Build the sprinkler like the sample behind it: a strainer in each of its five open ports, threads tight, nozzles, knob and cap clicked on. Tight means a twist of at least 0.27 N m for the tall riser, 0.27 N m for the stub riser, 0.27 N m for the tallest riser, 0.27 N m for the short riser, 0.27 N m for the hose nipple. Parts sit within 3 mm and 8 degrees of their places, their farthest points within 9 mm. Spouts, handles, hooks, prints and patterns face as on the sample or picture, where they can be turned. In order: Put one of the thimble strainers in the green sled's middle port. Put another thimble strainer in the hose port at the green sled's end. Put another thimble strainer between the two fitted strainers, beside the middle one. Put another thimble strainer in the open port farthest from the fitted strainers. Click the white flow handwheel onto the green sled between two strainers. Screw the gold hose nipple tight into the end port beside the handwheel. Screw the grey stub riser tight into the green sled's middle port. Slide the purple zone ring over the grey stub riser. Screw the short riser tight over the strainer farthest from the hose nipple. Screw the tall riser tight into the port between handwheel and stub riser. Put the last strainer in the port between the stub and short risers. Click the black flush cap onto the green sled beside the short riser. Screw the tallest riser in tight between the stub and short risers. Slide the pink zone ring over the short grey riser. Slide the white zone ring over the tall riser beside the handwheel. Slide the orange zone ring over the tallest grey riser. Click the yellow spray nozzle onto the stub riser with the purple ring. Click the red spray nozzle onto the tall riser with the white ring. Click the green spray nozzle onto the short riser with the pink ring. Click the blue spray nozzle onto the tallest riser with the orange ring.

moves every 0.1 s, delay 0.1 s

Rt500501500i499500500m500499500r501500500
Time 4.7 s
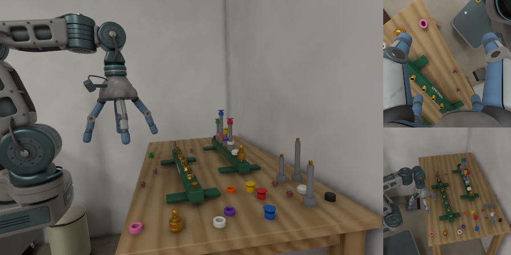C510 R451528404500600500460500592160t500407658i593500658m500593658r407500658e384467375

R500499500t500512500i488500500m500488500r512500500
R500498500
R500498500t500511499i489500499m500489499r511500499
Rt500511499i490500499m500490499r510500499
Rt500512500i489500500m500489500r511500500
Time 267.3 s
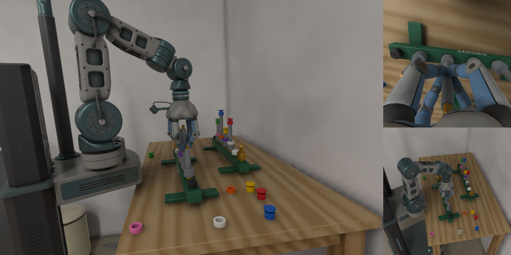C510 R493548437500600500555500584010t500487656i514500656m500516657r485500657e438452401

R502499500500556500500
R502499500500556500500
R502499499501556500500
R502499499501556500500
R502499499500556500500
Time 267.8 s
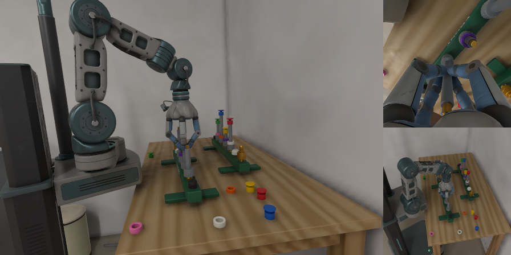C510 R493548437500600500600500494010t500487656i514500656m500516657r485500657e438452402

R501499499500556500500e496501503
R501499498500556500500
R501499498500556499500
R501499498500556500500
R501499498500557500500
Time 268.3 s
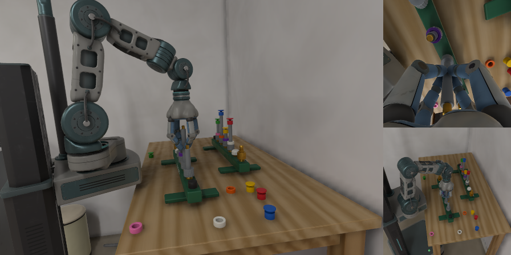C510 R493548437500600500545500411010t500487656i514500656m500515657r485500657e437453404

R501499498500557500500
R500499498500558499500t500526482i461501468m499458465r543501464e494502503
R499499498500558499500
R498499498500554500500i463501469m499458464r544501463
R499499499500534500500i462501469m499458465r544501463
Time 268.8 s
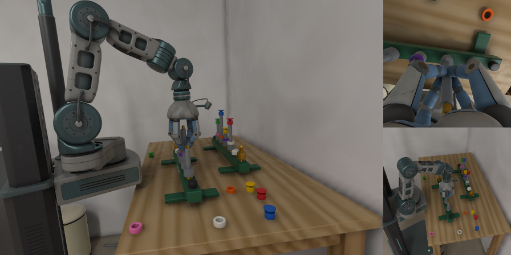C510 R494548437500600500446500416010t500487656i513500656m500515657r484500657e436453405

R499499499500514500500i463501469m499458464r544501463
Ri464501470m498458465r545501463
R499500500t499525483i464501470m498458465r545501463
Rt500519488i471501479m498467475r536501474
Rt500507496i489500494m499487493r514500493
Rt500499500i501500500m500501500r499500500
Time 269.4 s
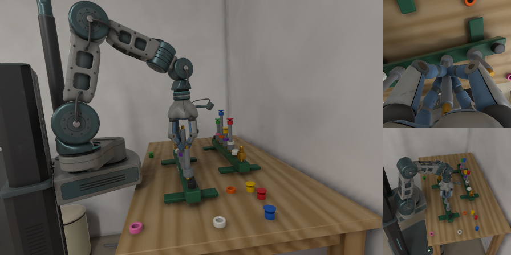C510 R493548437500600500424500435009t500487655i512500655m500515657r483500658e436453405

Rt500497500i503500500m500503500r497500500
Rt500496500i505500500m500504500r496500500
hold
Rm500502500
Rt500497501i504500501m500502500r499500499
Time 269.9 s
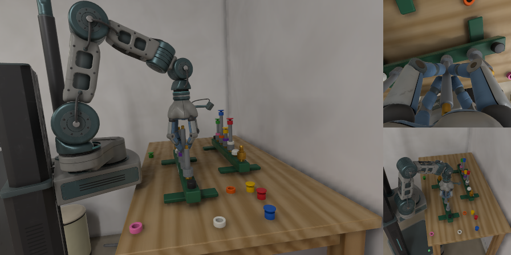C510 R493548437500600500423500436018t500482656i517500656m500520657r479500658e435453405

Rt500497501i504500501
Rt500497501i504500501m500502500
Rt500498501i503500501
Rt500498501
hold
R500497500
R500487500
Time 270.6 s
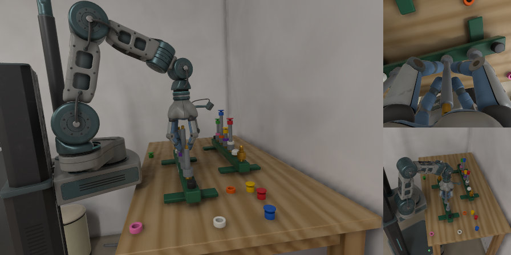C510 R493548437500600500423500436026t500478658i522500657m500522657r478500657e435453405

R500475500
R500462500
R500454500
R500455501500498500500
R501462500500494501500
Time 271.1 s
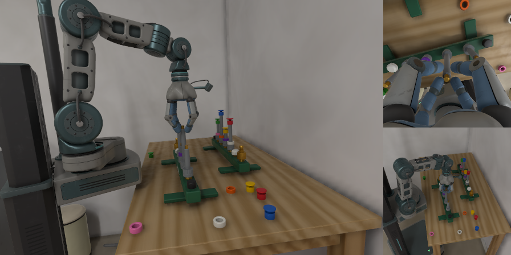C510 R493530437501600500423501436026t500478658i522500657m500523657r478500657e431452402

R505473499500480501500
R509484498499465500500
R511491498499455500500
R512493498500450500500
R512494497500448500500
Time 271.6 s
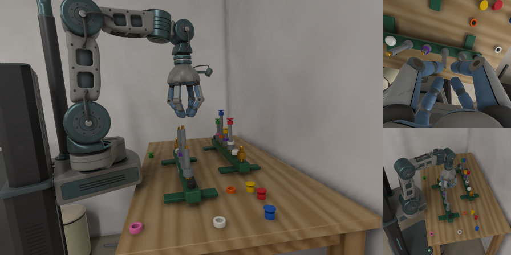C510 R497518436500600500470500405026t500477658i522500657m500523657r478500657e433452401

R512495497500448500500
R512497498500448500500
R512498498500448500500
R512498497499448500500
R512499497499448500500
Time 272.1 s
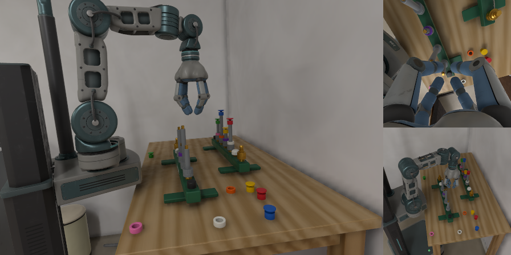C510 R503516434500600500563500422026t500477658i522500657m500523657r478500657e438452402

R512501498500449500500
R511502497500451500500
R509505498500459500500
R507507499500469500500
R504505499500483500500
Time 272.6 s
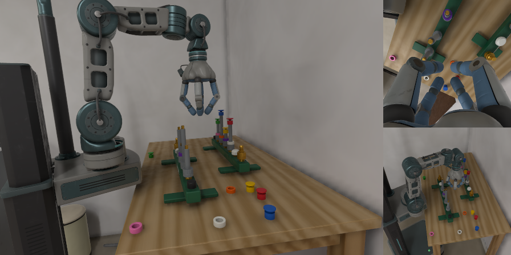C510 R509518432500600500600500497026t500477658i522500657m500523657r478500657e443452403

hold
R499500500
hold
B499500500
B492500499
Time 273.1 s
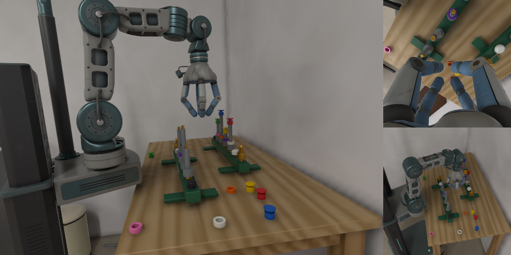C510 R510519432500600500600500506026t500477658i522500657m500523657r478500657e444452403

B479500497
B465500495
B454500492
B447501490
B444501490
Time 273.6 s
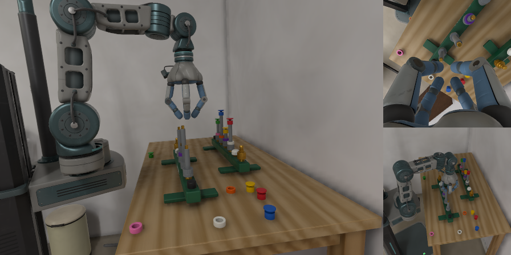C510 R495518421500600500600500505026t500477658i522500657m500523657r478500657e431452395

B445501493
B450500495
B459500496
B471500496
B485500497
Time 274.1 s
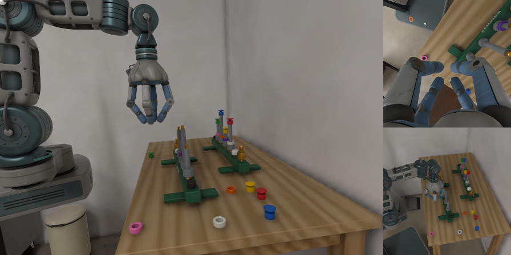C510 R470518404500600500600500502026t500477658i522500657m500523657r478500657e404452378

B496500494
B501500482
R501500500 B501500464
B500500449
B500500441
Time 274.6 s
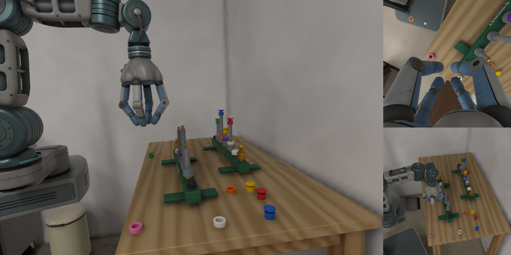C510 R469518393500600500600500492026t500477658i522500657m500523657r478500657e400452374

R500500499 B500500441
B500500447
B500500460
R500500501 B500500477
hold
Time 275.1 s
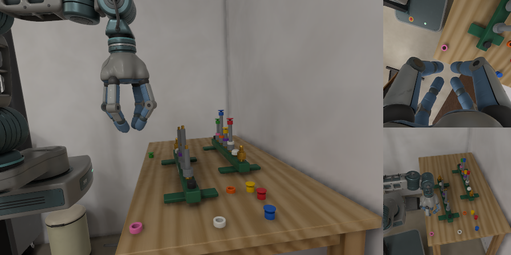C510 R465518376500600500597500475026t500477658i522500657m500523657r478500657e394452370

R500500502
hold
hold
hold
hold
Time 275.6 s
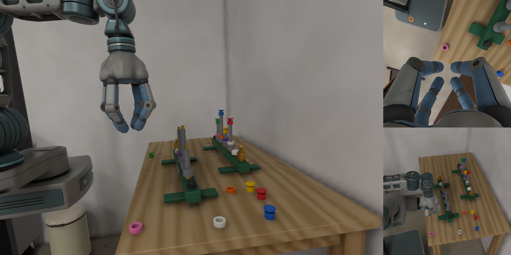C510 R465518376500600500597500475026t500477658i522500657m500523657r478500657e394452369

R499508499t500492500i508500500m500508500r492500500
R499518498
R498532496i507500500
R498545496500499500500
R497551496
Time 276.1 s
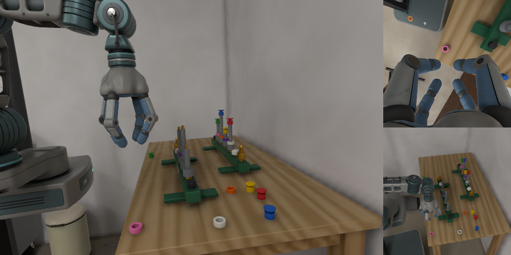C510 R465529375499600500597501475041t500470658i530500657m500530657r470500657e394452369

R497551496
R498551497
R498551498
R499551498500499499500
R499549498e523510502
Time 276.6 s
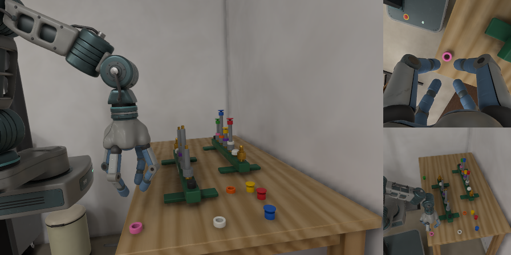C510 R463558373499600500597501476042t500470658i530500657m500530657r470500657e402454370

R499541499e521511502
R499530500e516510502
R500515500
R500505500
R500500500500500500500
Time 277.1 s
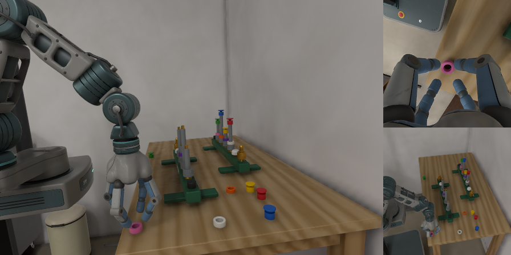C510 R463574373500600500597500476042t500470658i530500657m500530657r470500657e412458370

hold
hold
R501508500
R501515501
R501518501
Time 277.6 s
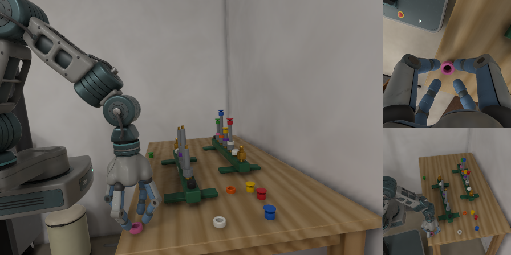C510 R463576373500600500597500476042t500470658i530500657m500530657r470500657e413459370

R500516500
R500509500
hold
R500502500t500505500i496500500m500496500r504500500
hold
Ri496500500r504500500
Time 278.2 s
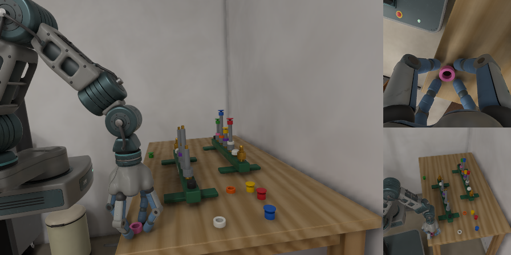C510 R463581373499600500597501476041t500470657i530500657m500530657r470500657e417461371

Rt500505500i496500500m500496500r504500500
Rt500505500i496500500r504500500
Rt500505500i496500500m500496500r504500500
Rt500505500i496500500m500496500r504500500
Rt500501500i501500500m500501500r502500500
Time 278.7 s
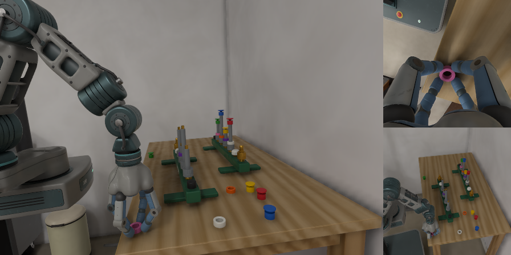C510 R463581373499600500597501476029t500477658i524500657m500525657r476500657e417461370

Rt500503498i496500498m500496498r504500498
Rt500506497i491500496m500492496r509500496
Rt500508496i487500495m500488495r512500495
Ri488500495r511500495
Ri489500495
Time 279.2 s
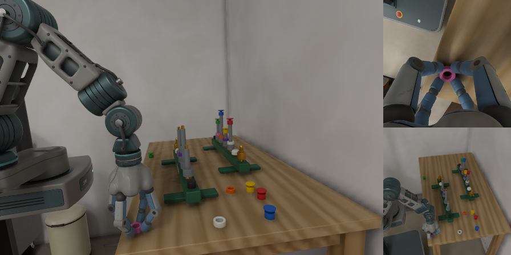C510 R463581373500600500597500476026t500478657i523500657m500523656r478500657e417461371

hold
hold
R503489505
R507475510
R512464519
R517459526
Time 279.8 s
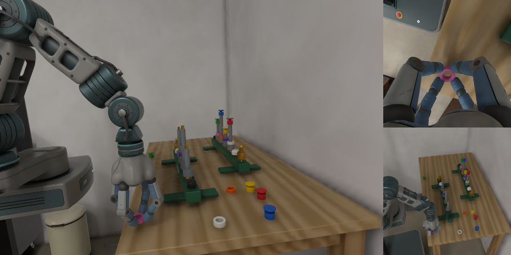C510 R466574376500600500597500476026t500479657i522500657m500523656r478500657e415459371

R520457530
R521458532
R521459533
R522460534
R523460534
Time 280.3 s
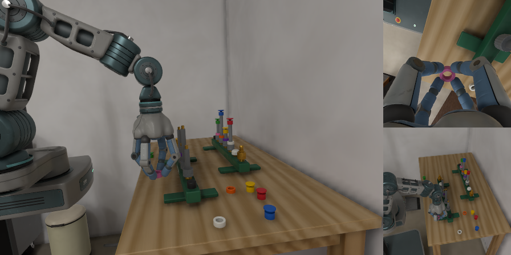C510 R477551392500600500597500476026t500479657i522500657m500523656r478500657e414456375

R523461535
R523462536
R523464536
R523469535
R521477532e524507518
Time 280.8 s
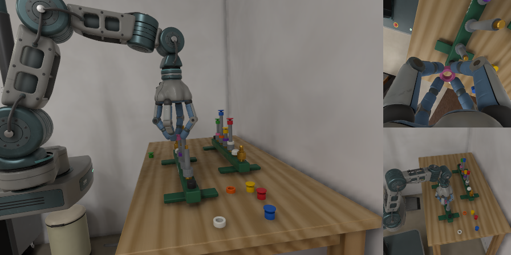C510 R490531411500600500597500476026t500479657i522500657m500523656r478500657e423456382

R514494522e518508513
R507509511
R503510503
R501504501
hold
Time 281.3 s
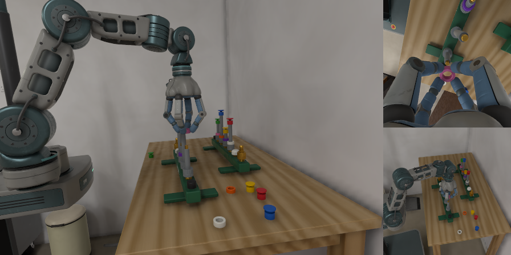C510 R496529418500600500597500476026t500479657i522500657m500523656r478500657e431458387

hold
R500513499
R500525499
R500526500
R500522500
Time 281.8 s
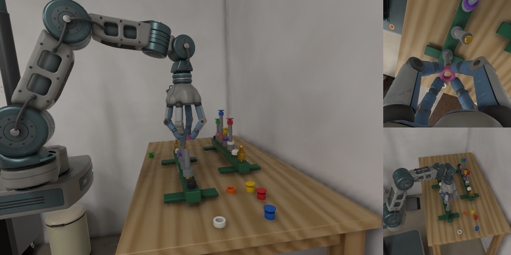C510 R496536418499600500597500476026t500479657i522500657m500523656r478500657e432459387

R499519500
R500519500
R500526500
R500533500
R499533500
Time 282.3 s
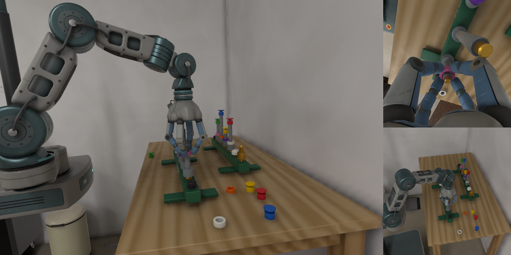C510 R496549418499600500597501476026t500479657i522500657m500523656r478500657e434461388

R499527500
R500516500
hold
hold
Rt500504499i492500497m500492497r508500497
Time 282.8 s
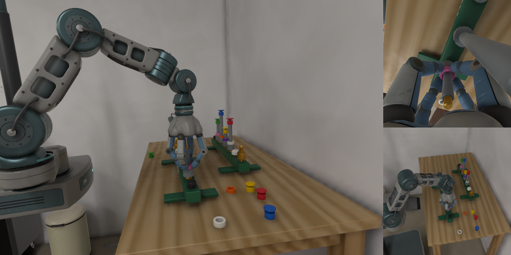C510 R496559418500600500597500476026t500478657i522500657m500523656r478500657e437463390

Rt500502500i497500499m500497499r503500499
Rt500499500i501500500m500501500r499500500
Rt500497500i503500500m500503500r497500500
Rt500495500i505500500m500505500r495500500
Rt500493500i507500500m500507500r493500500
Ri505500500m500504500r495500500
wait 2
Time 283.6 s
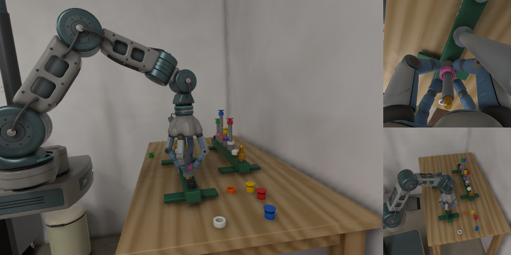C510 R496559418500600500597500476040t500471657i530500657m500530657r471500657e437463390

hold
R500486500
R500471499
R502459496500501500500e489494492
R505456490500502500500
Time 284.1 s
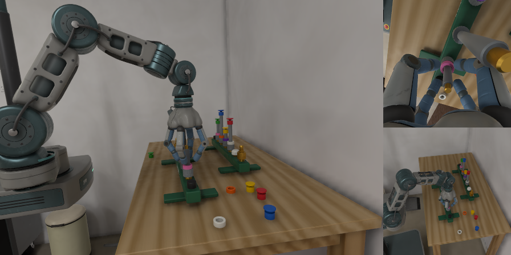C510 R496548418500600500597500476041t500470657i530500657m500530657r470500657e434461388

R511465478500504501500
R517481468500506501500
R522503461500507500500
R522519457499507500500
R521529458499507500500
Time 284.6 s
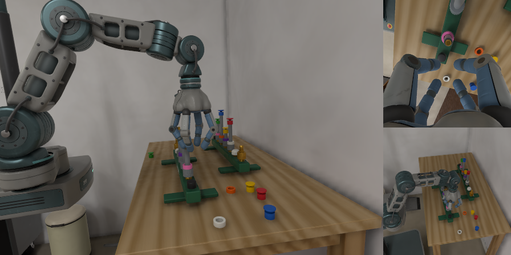C510 R503541402500600501594500467041t500470657i530500657m500530657r470500657e435461383

R521534461500507500500
R519537462500507500500e518518487
R518539465500507499500
R515541469500506499500
R513541475499504499500
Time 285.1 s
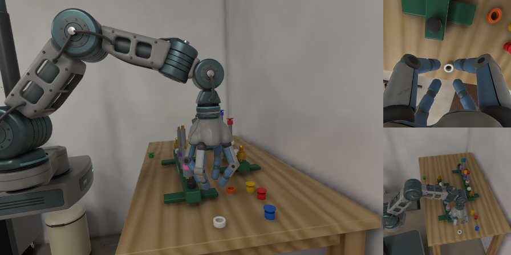C510 R513560381499600501589501455041t500470657i530500657m500530657r470500657e445469376

R508535484499503499500
R504526493
R501514499
hold
hold
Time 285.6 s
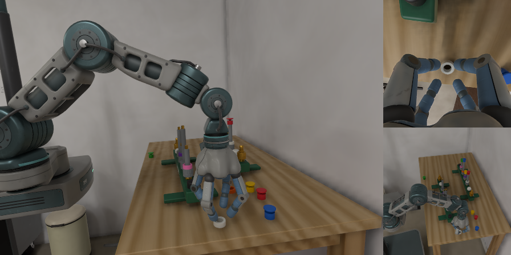C510 R516574375500600500588500452041t500470657i530500657m500530657r470500657e452476374

hold
hold
R500507500
R500515500
R501518500
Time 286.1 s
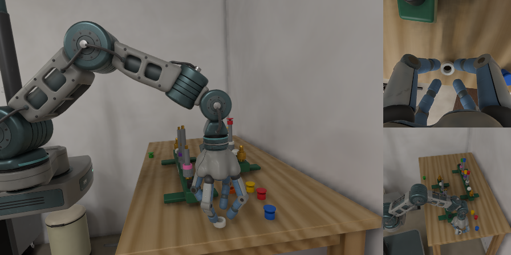C510 R516577375500600500588500452041t500470657i530500657m500530657r470500657e453477374

R501516500
R500509500
hold
Ri500500501m500500501r499500501
Rt500504501i497500501m500497501r503500501
Ri496500501r504500501
Rt500505500i495500500m500495500r505500500
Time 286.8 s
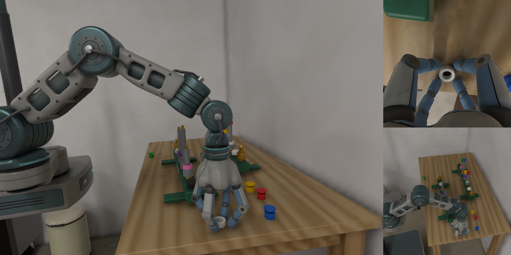C510 R516581375500600500588500452040t500471657i530500657m500530657r470500657e454479374

Rt500506500i494500500m500495500r506500500
Rt500506500i494500500m500495500r506500500
Rt500505500i495500500m500495500r505500500
Rt500501500i494500500m500499500r503500500
Rt500503498i496500498m500496498r505500498
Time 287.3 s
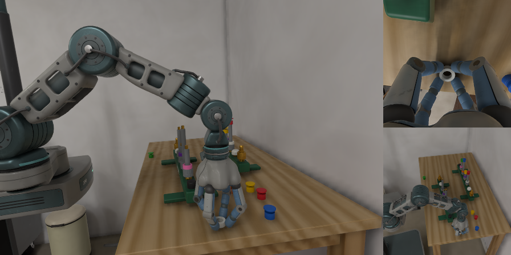C510 R516581375500600500588500452028t500478658i523500658m500524658r476500658e454479374

Rt500506497i492500496m500491496r509500496
Rt500509496i488500494m500486494r514500494
Rr513500494
hold
hold
R500489500e494499498
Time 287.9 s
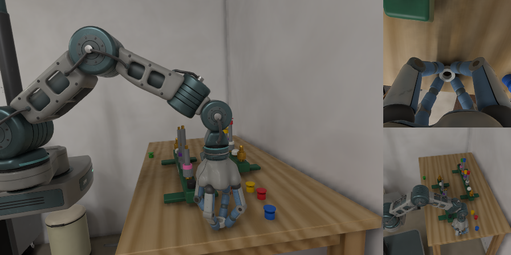C510 R516581375500600500588500452025t500479657i522500657m500523657r478500657e454479374

R499475501
R498461505
R497454511
R495451518
R492453523500501501500
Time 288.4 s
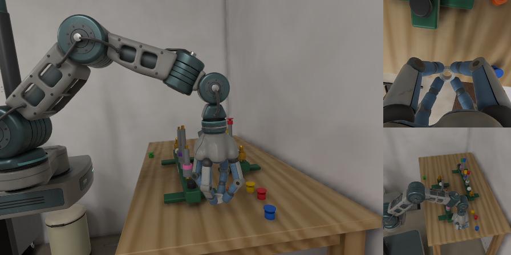C510 R515563378500600500588500452025t500479657i522500657m500523657r478500657e449473374

R490457529
R489460533500502501500
R487464537
R486467540500502500500e488492513
R486471542
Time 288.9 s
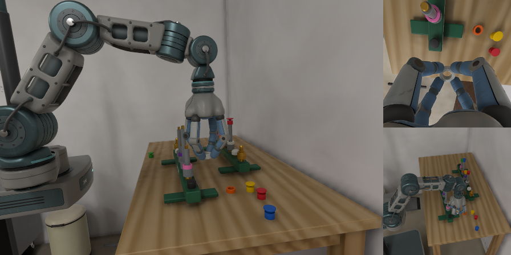C510 R510541396500600500586500449025t500479657i522500657m500523657r478500657e441463381

R485473544500501500500
R485476546500502501500
R484478547
R484480547501502500500
R484482547501502500500
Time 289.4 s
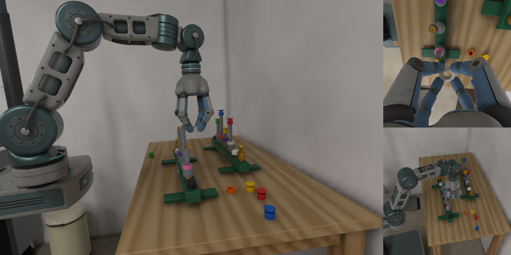C510 R502527421500600500584500447025t500479657i522500657m500523657r478500657e437460390

R483485548
R483487549500502501500
R483488550
R483490549500502500500e506503525
R483493550500502500500e506503527
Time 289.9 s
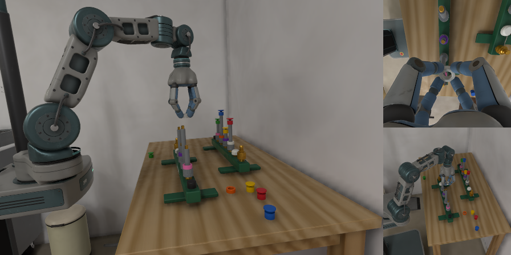C510 R494519448500600500583500444025t500479657i522500657m500523657r478500657e439459401

R483495549500502500500e506501529
R484500547e505500529
R486505540500501500500
R491511525
R496515511501501500500
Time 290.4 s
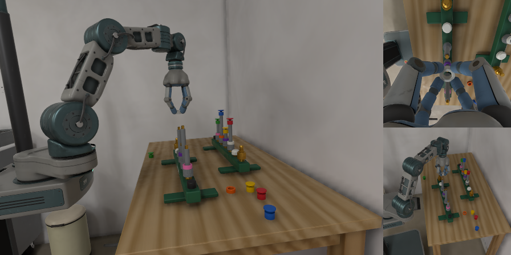C510 R487519473499600499581500441025t500479657i522500657m500523657r478500657e442460416

R499511502
R500504500
hold
hold
R501512499
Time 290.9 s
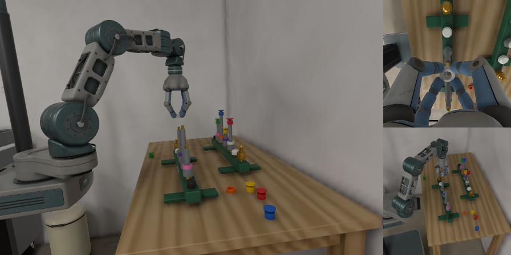C510 R486523474499600500580501441025t500479657i522500657m500523657r478500657e442461418

R501524499
R500526499
R500522500
R500519500
R500518500
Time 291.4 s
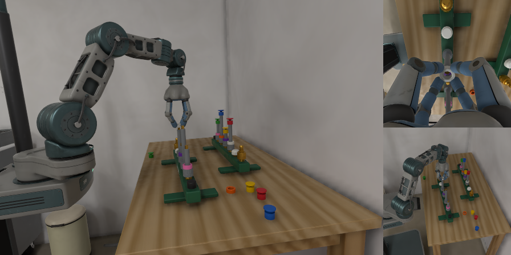C510 R486534474499600500580501441025t500479657i522500657m500523657r478500657e442462418

R499524499
R500531500
R500535500
R500535500
R499532500
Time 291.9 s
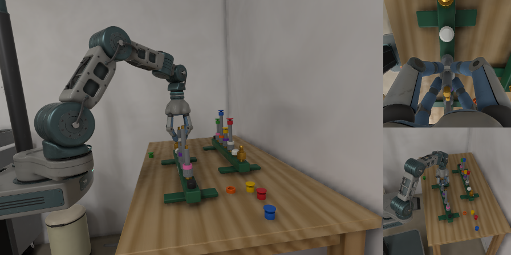C510 R486550474499600500580501441025t500479657i522500657m500523657r478500657e444464419

R500526500
R500515499
R500505499
hold
hold
